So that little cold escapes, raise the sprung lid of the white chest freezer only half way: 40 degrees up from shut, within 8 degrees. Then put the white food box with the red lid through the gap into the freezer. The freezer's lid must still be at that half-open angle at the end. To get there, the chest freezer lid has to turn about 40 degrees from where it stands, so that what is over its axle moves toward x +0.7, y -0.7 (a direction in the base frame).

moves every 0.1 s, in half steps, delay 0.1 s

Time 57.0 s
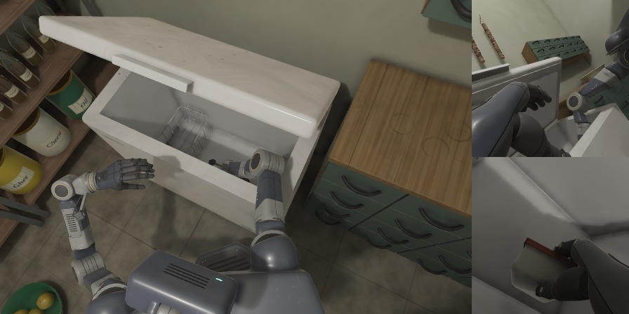C566 R472840365489593464545537581057t519529628i522601624m503601628r486599624l465618591e507720336 L410707322580559511443581487086t515504625i521403625m504402625r488402622l472402606e353749259

R510528492e526544488
R510528492498500501500e522542485
R510526492e514536486
R510522492e511530490
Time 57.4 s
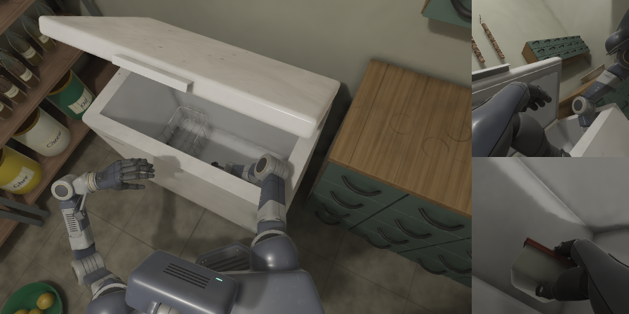C566 R474847363488592463544539581057t519529628i522601624m503601628r486599624l465618591e510728334 L410707322580559511443581487086t515504625i521403625m504402625r488402622l472402606e353749258

R507512495e504518494
hold
R502502495498500501500
L506498498
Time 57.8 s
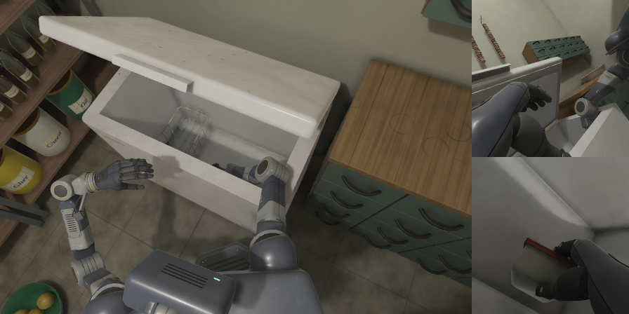C566 R475849363489592463544538581057t519529628i522601624m503601628r486599624l465618591e512732333 L410707321580559511443581487086t515504625i521403625m504402625r488402622l472402606e353749258

hold
R504502492
R502502493
Re490496502
Re481488505
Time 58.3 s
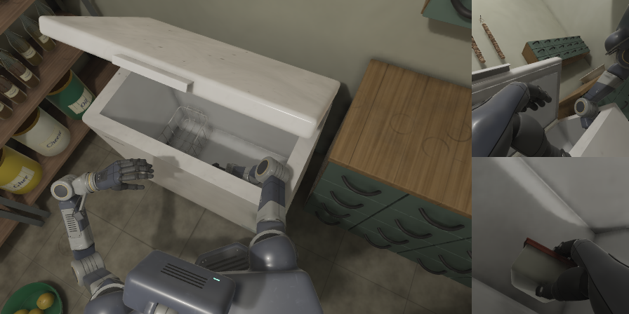C566 R475849363489592463544538581057t519529628i522601624m503601628r486599624l465618591e512732333 L410708321580559511443581487086t515504625i521403625m504402625r488402622l472402606e353749258

R502496499e477484506
Re486490503 L499498498
Rt499518495
hold
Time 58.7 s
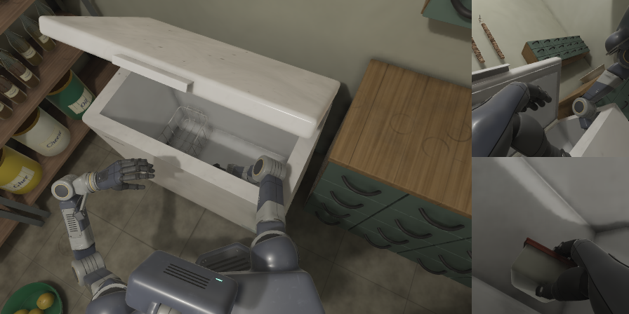C566 R475850363488592462544539581056t519529628i522601624m503601628r486599624l465618591e508729334 L410707321580559511443581487086t515504625i521403625m504402625r488402622l472402606e353749258

hold
R504498499
Rt499519496
R501498497e492496501
Re482492502
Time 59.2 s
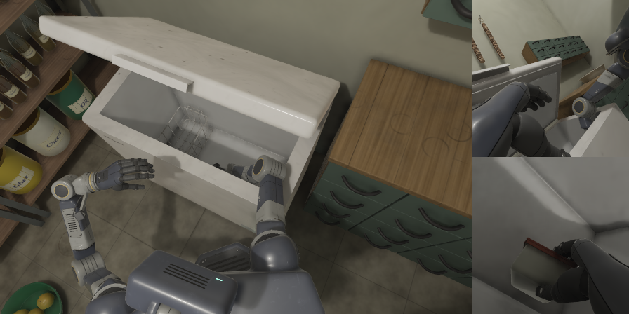C566 R475850363488592462544539581057t519529628i522601625m503601628r486599624l465618591e508729334 L410707321580559511443581487086t515504625i521403625m504402625r488402622l472402606e353749258

hold
L499500498
hold
hold
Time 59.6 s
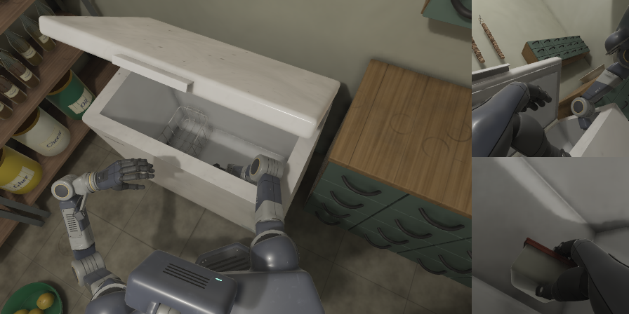C566 R475850363488592462544539581056t519529628i522601625m503601628r486599624l465618591e506728334 L410707321580559511443581487086t515504625i521403625m504402625r488402622l472402606e353749258

hold
R500504500e500508500 L501506497e501506502
R500516500e500522500 L501518497e501520502
R501528497e500532500 L502528499e499530503
R501526497e500530500 L502528499e499530503
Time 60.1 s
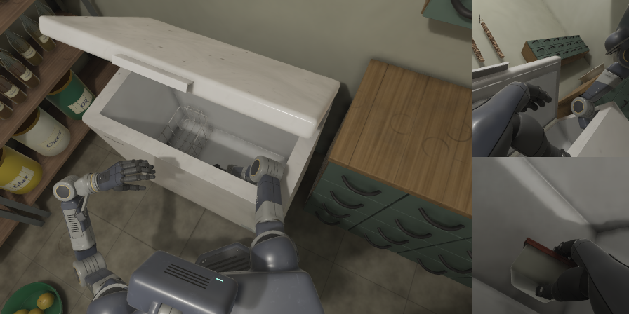C566 R475852363488592462544539581056t519529628i522601625m503601628r486599624l465618591e506730334 L410710321580559511443581487086t515504625i521403625m504402625r488402622l472402606e353751258

R500514500 L501516497e501518502
hold
hold
hold
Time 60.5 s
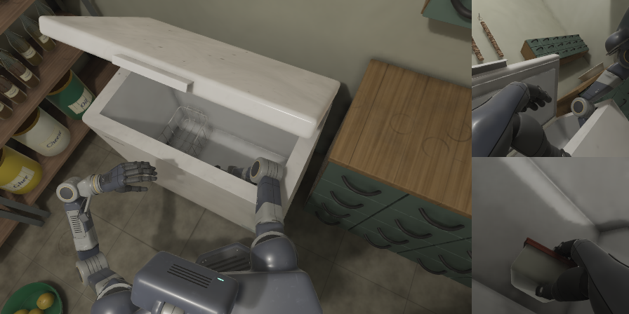C566 R475855363488592462544539581056t519529628i522601625m503601628r486599624l465618591e506734334 L410713321580559511443581487086t515504625i521403625m504402625r488402622l472402606e353755259

hold
Rt496494500i500500501m500500501r500500501
Rt499496499i500500501m500499500r500500501
Rt500497499i500499500m500500499r500499500
Rt502497498m500500499
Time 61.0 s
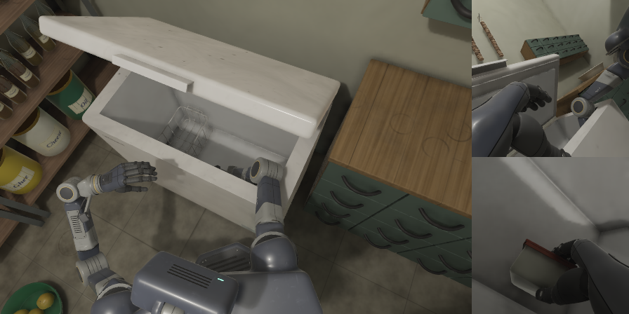C566 R475855363488592462544539581061t517525627i522602625m503601629r486600625l465618591e506734334 L410713321580559511443581487086t515504625i521403625m504402625r488402622l472402606e353755258

Rt503496498r500500499
Rt503492499
Rt499487500
Rt498496500
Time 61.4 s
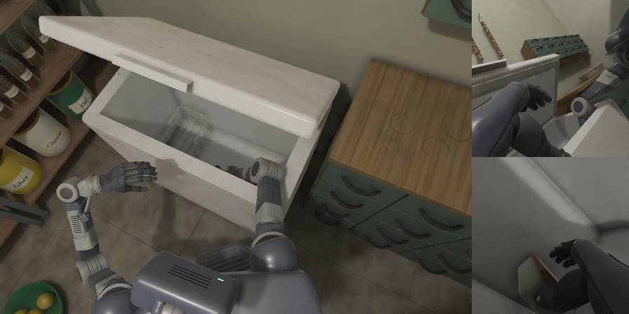C566 R475855363488592462544539581067t520519626i522601625m503601628r486599624l465618591e506734334 L410713321580559511443581487086t515504625i521403625m504402625r488402622l472402606e353755258

Rt498503500
Rt499507499
hold
Rt500503499
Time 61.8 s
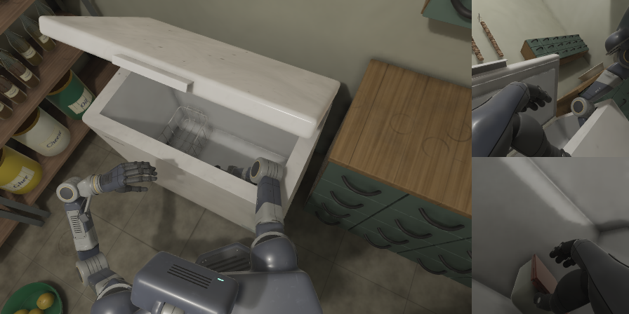C566 R475855363488592462544539581066t518519625i522601625m503601628r486599623l465618591e506734334 L410713321580559511443581487086t515504625i521403625m504402625r488402622l472402606e353755258

R501498497
R501494497t500501500 L502494499
R502484499e500488500 L502484499e501484502
R500472500e499478498 L501472497e500472500
R500464500e499468498 L501464497e500464500
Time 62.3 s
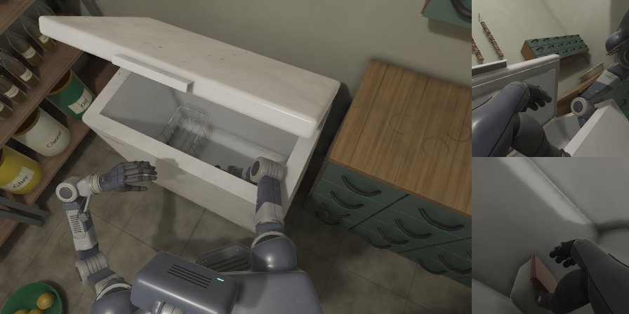C566 R475854363488592462544539581064t518521625i522601625m503601628r486599623l465618591e506732334 L410712322580559511443581487086t515504625i521403625m504402625r488402622l472402606e353754259

R501456497e500462500 L501456497e499460503
R499446498e503452503 L500448500e498452505
R499452498e503456501 L501452497e499454504
R502460499e499464498 L501458497e501460502
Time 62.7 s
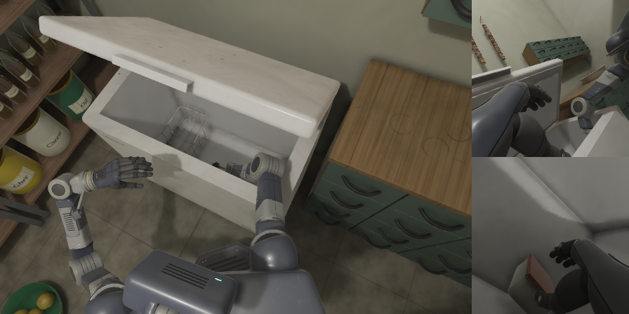C566 R475843363488592462544539581064t518522625i522601625m503601628r486599623l465618591e507720335 L410701322580559511442581487086t515504625i521403625m504402625r488402622l472402606e353742259

R502460499e499464498 L501460497e503460501
R499454498e500458500 L502456499e501456502
R501456497e497460499 L502458499e501458502
R502458499e499462498 L501458497e501458502
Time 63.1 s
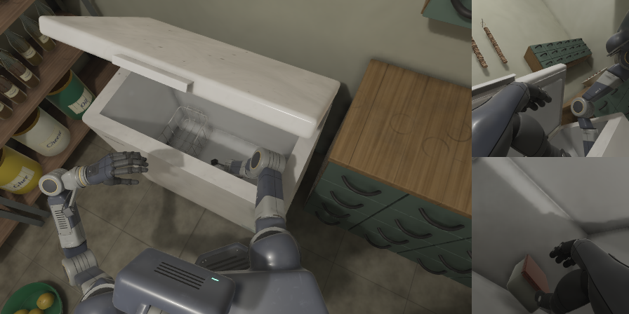C566 R475834363488592462544539581064t518522625i522601625m503601628r486599623l465618591e507711335 L410692322580559511442581487086t515504625i521403625m504402625r488402622l472402606e353733259

R500458500e499462498 L501458497e500458500
R499456498e500460500 L501456497e499456503
R501458497e500462500 L501458497e501460502
R502462499e499466498 L499462498e503462501
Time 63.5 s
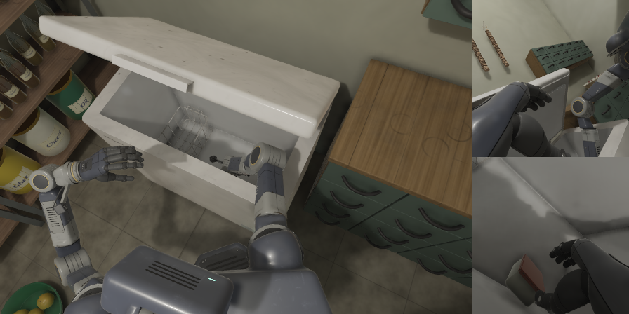C566 R475825363488592462544539581064t518522625i522601625m503601628r486599623l465618591e507702335 L410683321580559511442581487086t515504625i521403625m504402625r488402622l472402606e353724259

R502460499e499464498 L502462499e500460500
R499458498e497462499 L502460499e500458500
R499456498e499460498 L501456497e501456502
R499454498e500460500 L501452497e501456502
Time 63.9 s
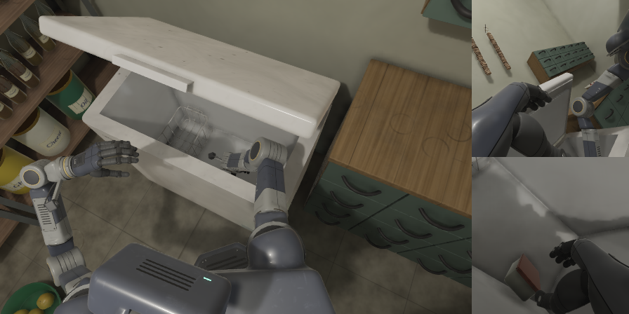C566 R475817363488592462544539581064t518522625i522601625m503601628r486599623l465618591e507696335 L410675322580559511443581487086t515504625i521403625m504402625r488402622l472402606e353718259

R502456499e500460500 L501456497e501458502
R502460499e499462498 L501460497e501460502
R502460499e499464498 L501460497e500460500
R499462498e497466497 L501462497e502460499
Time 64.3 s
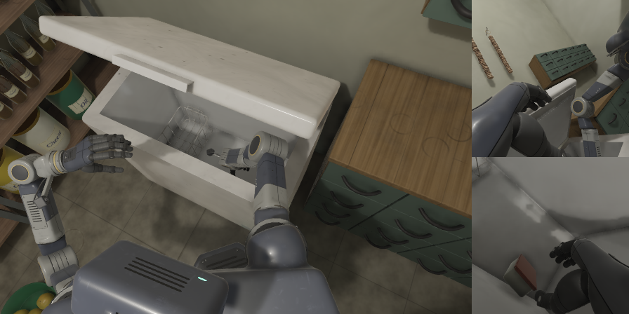C566 R475807363488592462544539581064t518522625i522601625m503601628r486599623l465618591e507684335 L410665321580559511443581487086t515504625i521403625m504402625r488402622l472402606e353706259

R499470498e494474496 L501472497e503466497
R501482497e497486497 L501484497e502478499
hold
hold
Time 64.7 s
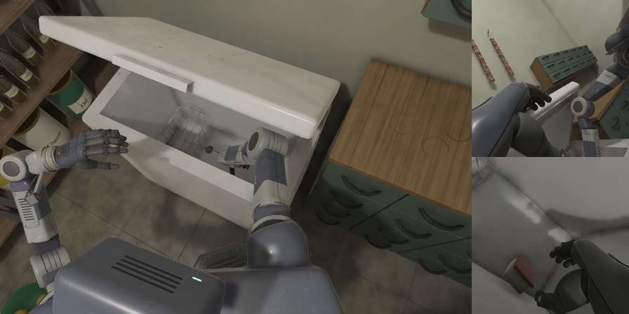C566 R475802363488592462544539581064t518522625i522601625m503601628r486599623l465618591e506680334 L410660321580559511442581487086t515504625i521403625m504402625r488402622l472402606e353702258

hold
hold
L501496497
R499498498
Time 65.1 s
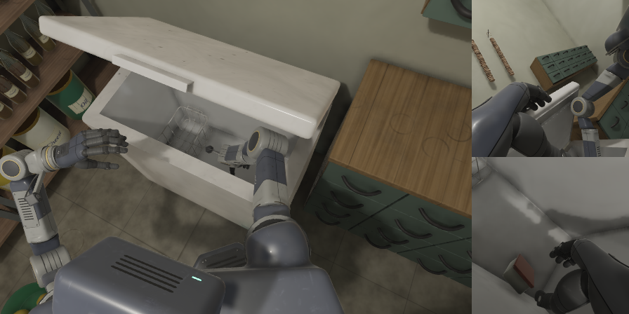C566 R475802363488592462544539581064t518522625i522601625m503601628r486599623l465618591e506680334 L410660321580559511442581487086t515504625i521403625m504402625r488402622l472402606e353702258

R495498498
R487496498499496503500
R479494501499492504500
R473492501500488506500e508510497
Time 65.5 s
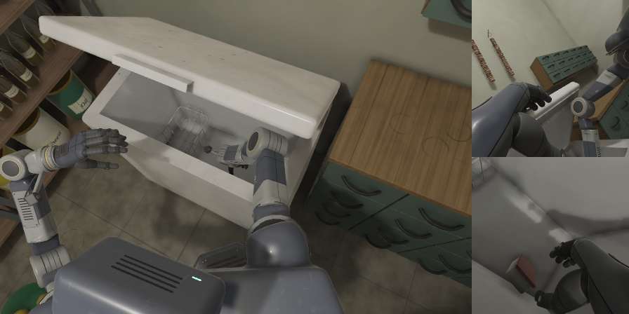C566 R473801363488592462542540581064t518522625i522601625m503601628r486599623l465618591e506680334 L410660321580559511443581487086t515504625i521403625m504402625r488402622l472402606e353702258

R465488502499486509500e511516496
R461486504499484509500e511516494
R456484508500482511500e508516493
R453480511502480510500e508518493
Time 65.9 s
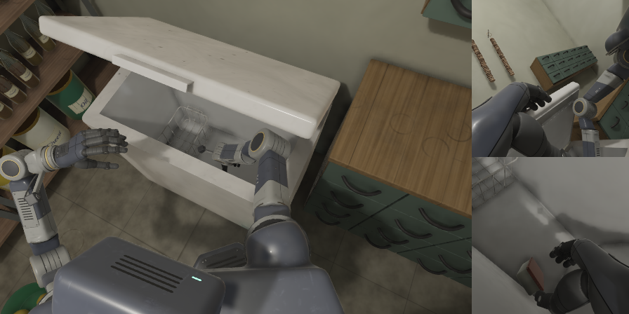C566 R465799364487591460530542585064t518522625i522601625m503601628r486599623l465618591e508682334 L410660321580559511443581487086t515504625i521403625m504402625r488402622l472402606e353701258

R451474518502480512500e510520492
R450472520505478513500e512522491
R453468524507476512500e511524490
R457464528507476512500e510524488
